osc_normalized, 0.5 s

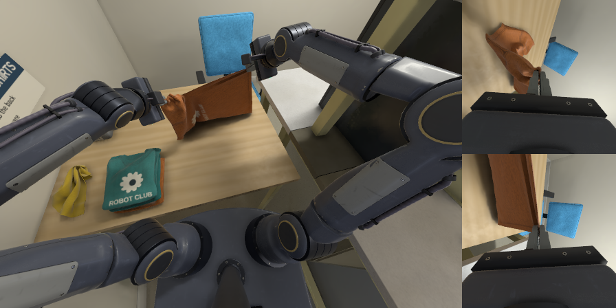R 602 -123 273, 71 29 -64, 58 27 77, 3. L 465 181 257, 80 -12 -59, 60 23 77, 3. Base. Head -5 58. Camera 40 -6 586, 53 -5 -85, -9 -100 0

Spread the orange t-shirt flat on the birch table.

[-0.224, -0.114, -0.243, -0.053, 0.142, -0.035, 1.00, -0.231, -0.121, -0.223, -0.015, 0.159, -0.008, 1.00, 0.000, 0.000, 0.000, 0.000, 0.000]
